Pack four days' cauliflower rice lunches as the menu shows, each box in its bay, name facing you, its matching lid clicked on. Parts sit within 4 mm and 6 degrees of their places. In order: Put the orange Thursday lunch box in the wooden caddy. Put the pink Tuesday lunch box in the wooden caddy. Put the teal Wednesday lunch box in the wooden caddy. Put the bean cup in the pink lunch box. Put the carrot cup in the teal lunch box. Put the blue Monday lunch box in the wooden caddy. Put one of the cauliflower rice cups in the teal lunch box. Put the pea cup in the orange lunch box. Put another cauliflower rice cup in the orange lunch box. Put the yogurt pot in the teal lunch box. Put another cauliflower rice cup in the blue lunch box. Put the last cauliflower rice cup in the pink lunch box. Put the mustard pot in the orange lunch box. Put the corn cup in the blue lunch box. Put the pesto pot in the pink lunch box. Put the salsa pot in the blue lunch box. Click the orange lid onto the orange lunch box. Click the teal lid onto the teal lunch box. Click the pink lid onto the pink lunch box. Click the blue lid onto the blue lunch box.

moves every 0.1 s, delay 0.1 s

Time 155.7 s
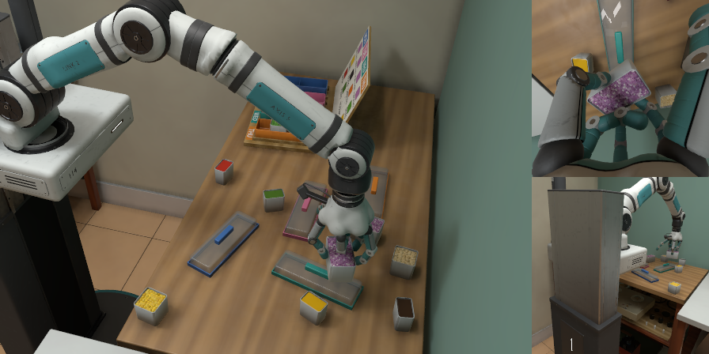C540 R542707440505600500600495502050t500464647i610464630m518526647r482526647l520507594e452599467

B499527500
B499540500
B498550500
B497555500
B498556500
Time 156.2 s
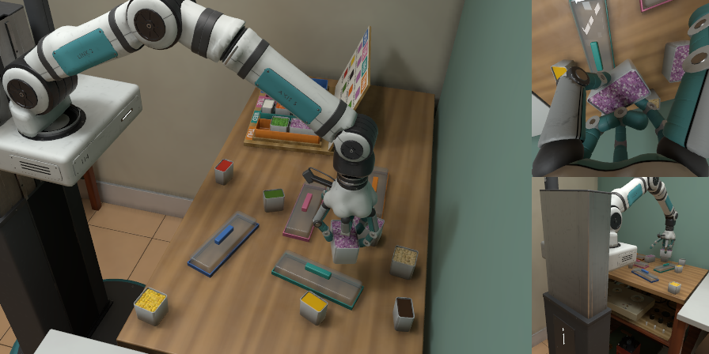C540 R547707458505600500600495502050t500464647i610464630m518526647r482526647l520507594e457599488

B498553501
B498546501
B498536500
B499523500
B500509500
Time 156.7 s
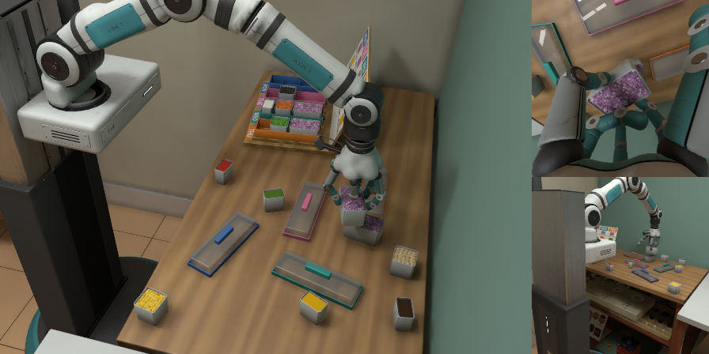C540 R554707484505600500600495502050t500464647i610464630m518526647r482526647l520507594e463599510

hold
hold
hold
hold
hold
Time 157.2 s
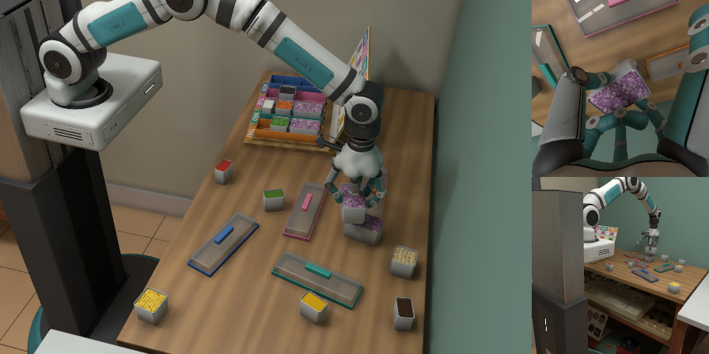C540 R554707483505600500600495502050t500464647i610464630m518526647r482526647l520507594e463599510

hold
hold
hold
R497498506500498500500
R496497515500496500500
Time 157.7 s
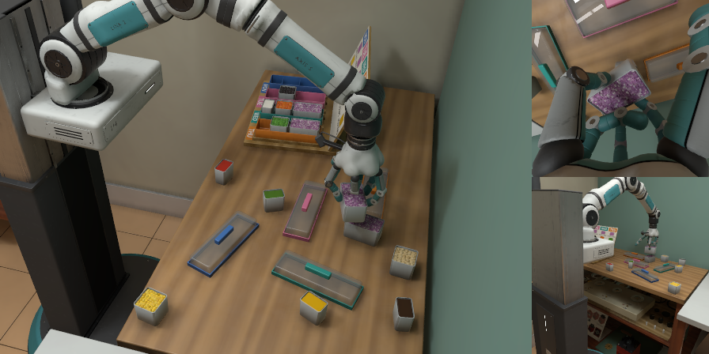C540 R554707485505600500600495503050t500464647i610464630m518526647r482526647l520507594e463598511

R493495529500493500500
R491494541500490500500
R489494552500487500500
R487494558500486500500
R486493560501485500500
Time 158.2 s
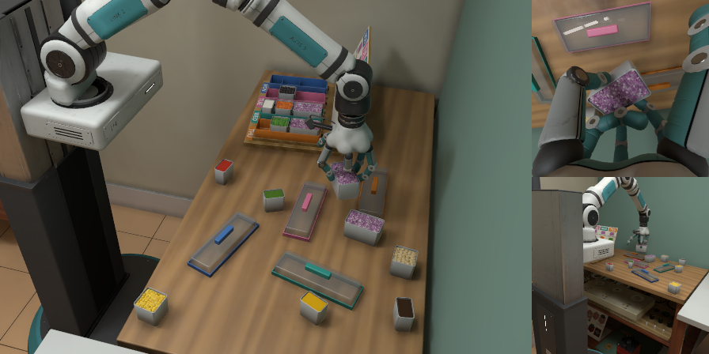C540 R549705508505600501597495523048t500464647i610464630m516526647r484526647l520507594e459590522

R486493559501485500500
R485494559501485500500
R485495559500485500500
R486495559500485500500
R487495559501485500500
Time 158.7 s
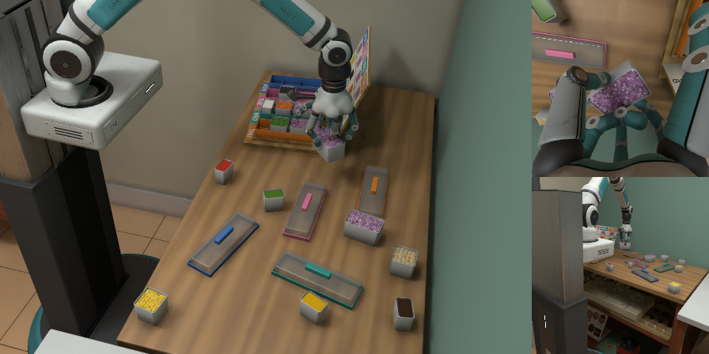C540 R542702541504600502587495549048t500464647i610464630m516526647r484526647l520507594e454583536

R490495560501485500500
R493495560501485500500
R495495560501485500500
R496495560500485500500
R498496560500485500500
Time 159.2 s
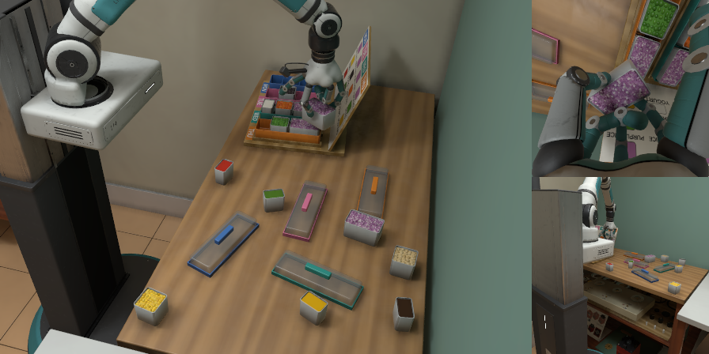C540 R539701574504600503569495572048t500464647i610464630m516526647r484526647l520507594e453584549

R500496561501484500500
R501497561501484500500
R501498560501485500500
R501500560501485500500
R501502560501485500500
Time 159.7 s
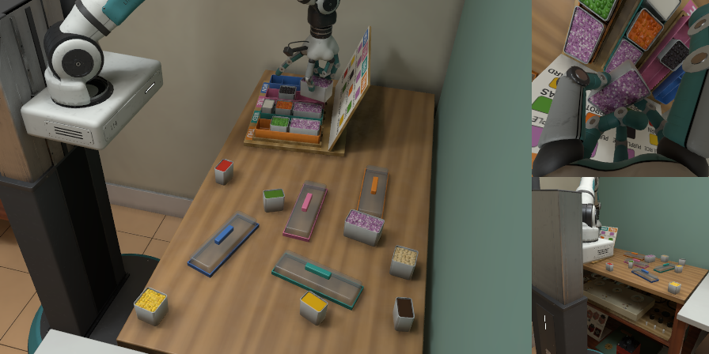C540 R540700608502600505546495589048t500464647i610464630m516526647r484526647l520507594e456593564

R500504560500485500500
R500506559500485499500
R500510555501487499500
R500513549501488500500
R500516537501491500500
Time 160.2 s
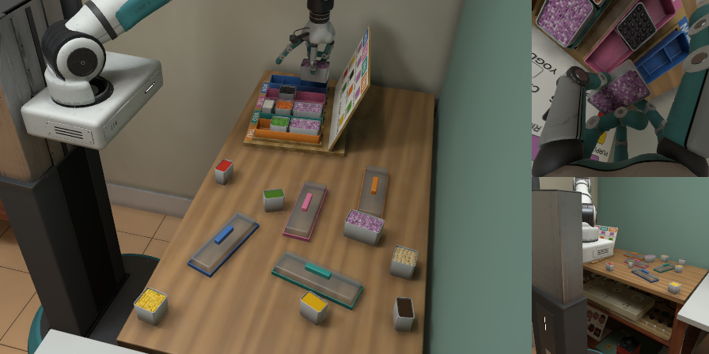C540 R541705639500600505521495598048t500464647i610464630m516526647r484526647l520507594e460614580

R499517525501494499500
R499514513501496499500
R499510504
R498505500
hold
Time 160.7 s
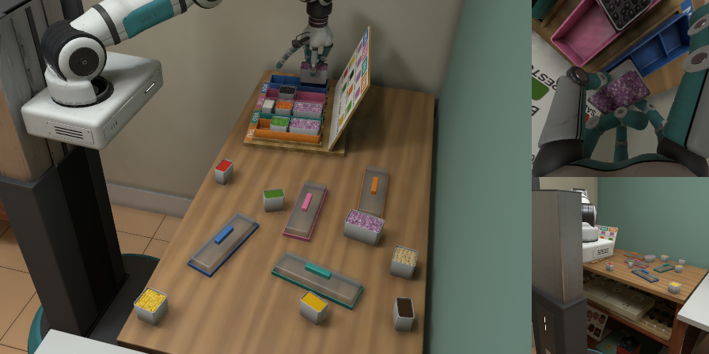C540 R541713646500600505515495599048t500464647i610464630m516526647r484526647l520507594e461624584

hold
hold
R499498499
hold
hold
hold
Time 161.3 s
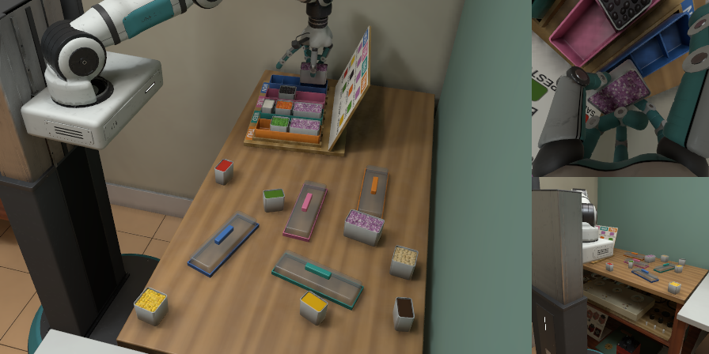C540 R541713646500600505515495599048t500464647i610464630m516526647r484526647l520507594e461624584

hold
hold
R498498498
hold
hold
R498498499
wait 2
R499500501498501501500
R500502502496501501500
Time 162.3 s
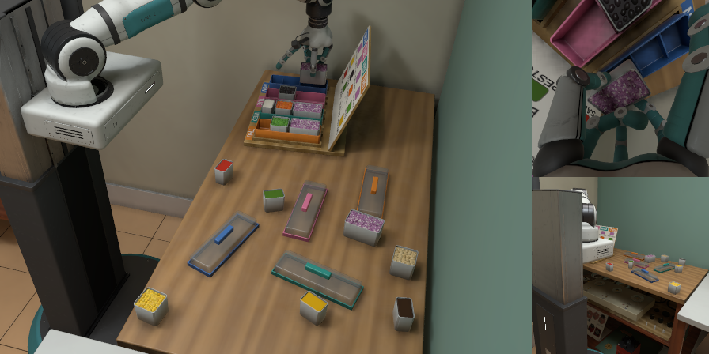C540 R541713646500600505515495599048t500464647i610464630m516526647r484526647l520507594e461626584

R499508501497501501500
R498512500
R498515498
R498515498
R499512499
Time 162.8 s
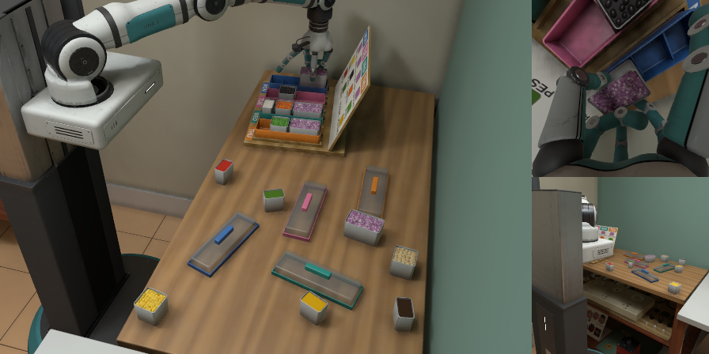C540 R541719647499600502516499599048t500464647i610464630m516526647r484526647l520507594e462634585

R498509499
R498505499
R498500499
hold
hold
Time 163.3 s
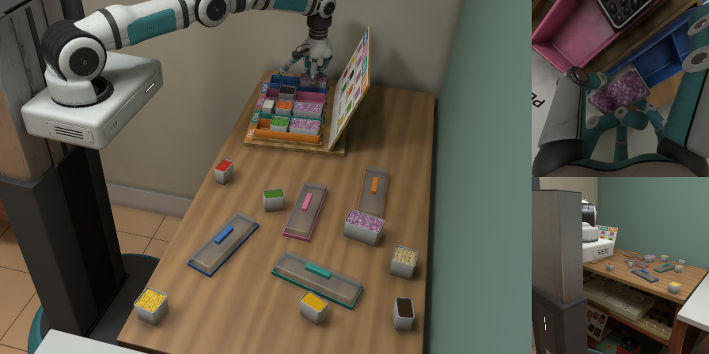C540 R541723647499600502516499599048t500464647i610464630m516526647r484526647l520507594e462637586

Rt500487500m508511500r492511500
Rt500479499m507509498r493509498
Rt500475497m506508497r494508497
Rt500492499m507508499r493508499
Rt500507500m504503501r496503501
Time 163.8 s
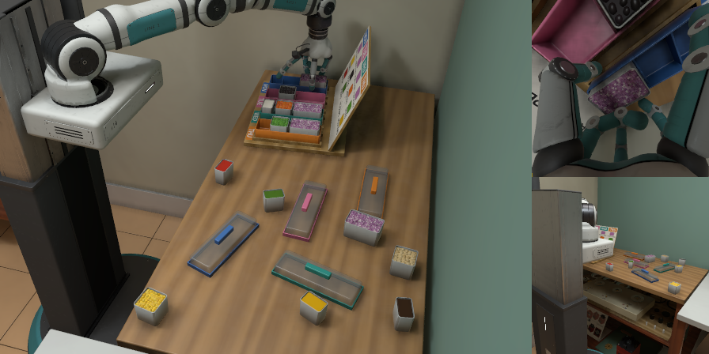C540 R541723647499600502516499599078t500442645i610464630m523535644r478535644l520507594e462637586

Rt500512501m502501502r497501502
Rt500509501m500498502r500498502
Rr500498501
hold
hold
hold
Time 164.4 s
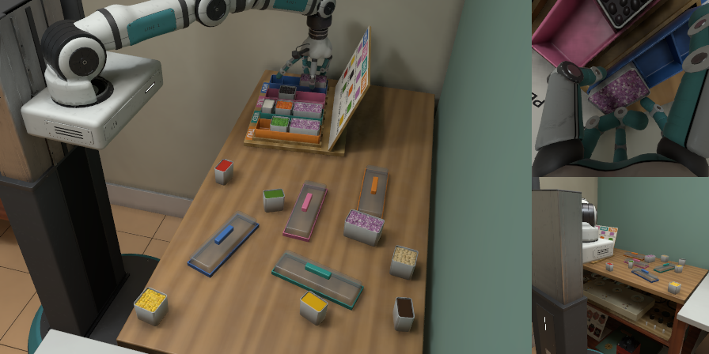C540 R541723647499600502516499599072t500455647i610464630m525535647r475535646l520507594e462637586

R498492498
R498483497
R498474488
R497470476499501500500
R497472462499502500500
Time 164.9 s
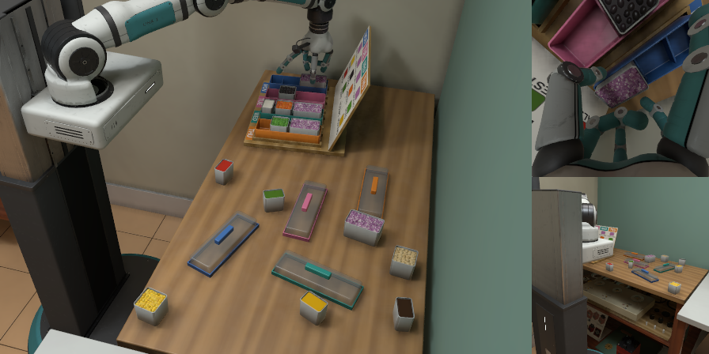C540 R541714642499600501517499599071t500455647i610464630m525535647r475535646l520507594e461624583

R497478452500502500500
R498483443500503500500
R498486438500503500500
R498489435499503500500
R497491434499503500500
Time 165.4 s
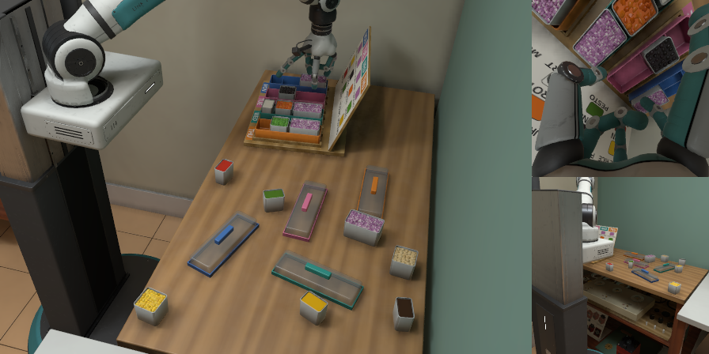C540 R541706612500600501522499598071t500455647i610464630m525535647r475535646l520507594e459599568

R497492433499503500500
R498493433500503500500
R498495434500503500500
R498496434499503500500
R499496433499503500500
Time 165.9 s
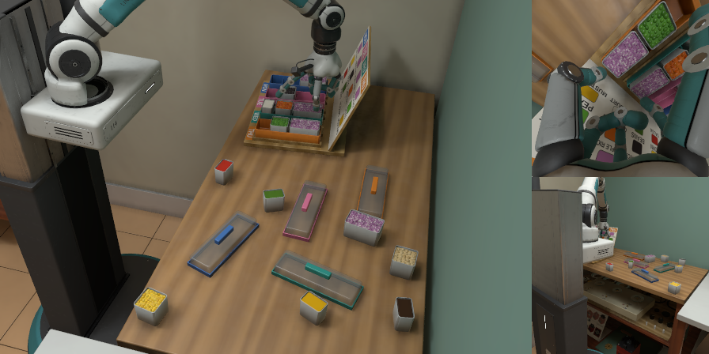C540 R540703572500600501528499596071t500455647i610464630m525535647r475535646l520507594e456587551

R500497433499503500500
R502498434499503500500
R506498435499503500500
R511499435499504500500
R515502435499504500500
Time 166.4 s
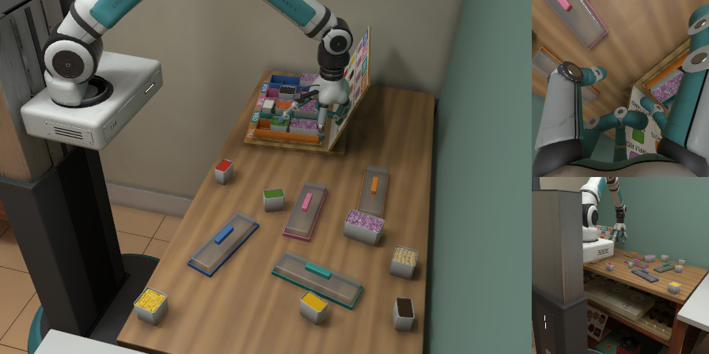C540 R543702540500600501533499594071t500455647i610464630m525535647r475535646l520507594e456585535

R517505436499504500500
R519506438499504500500
R520508438499504499500
R522510439499504499500
R520513442500504499500
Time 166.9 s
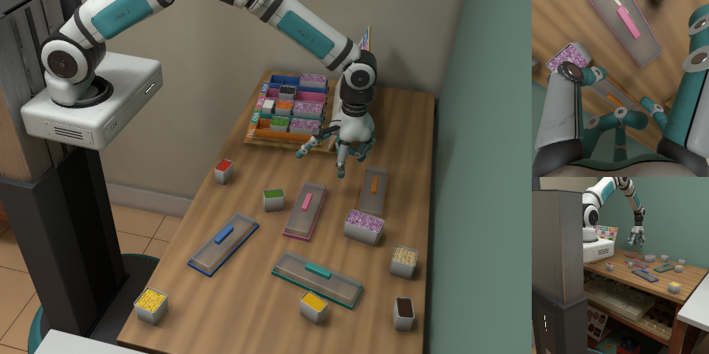C540 R556707503500600500541500591071t500455647i610464630m525535647r475535646l520507594e465597520

R518516448500503500500
R515518458499503500500
R511519470499502499500
R506516482
R502513491
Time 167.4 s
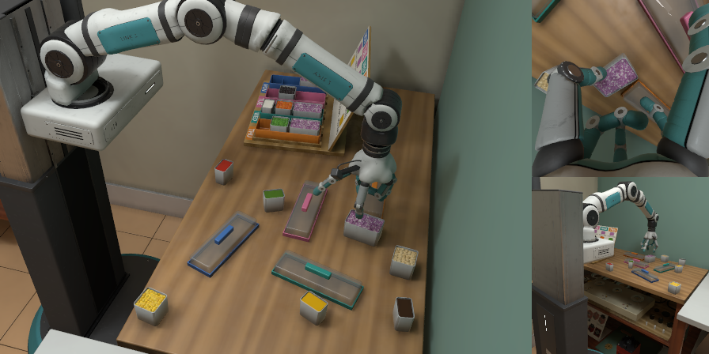C540 R562717486500600500544500590071t500455647i610464630m525535647r475535646l520507594e471614511

R500508497
hold
R498499500500501500500
R498499500
hold
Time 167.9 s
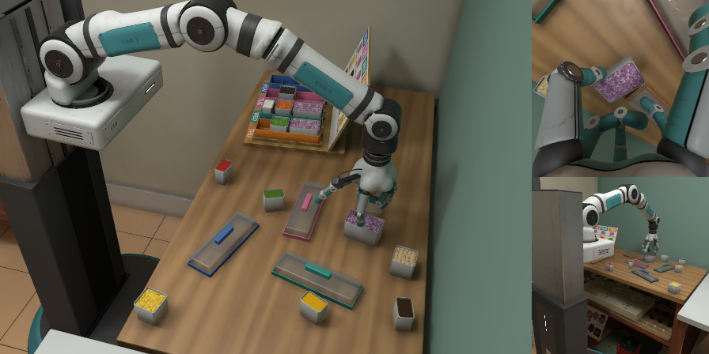C540 R562719485500600500544500590071t500455647i610464630m525535647r475535646l520507594e472616510

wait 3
R499499500
hold
hold
R499500500
R500505500
R501511500
R501516500
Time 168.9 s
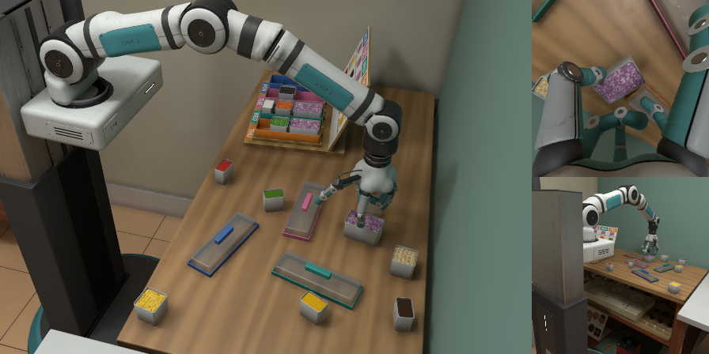C540 R563722485500600500544500590071t500455647i610464630m525535647r475535646l520507594e473618510

R500517500
R499514500
R499509500
R498504500
hold
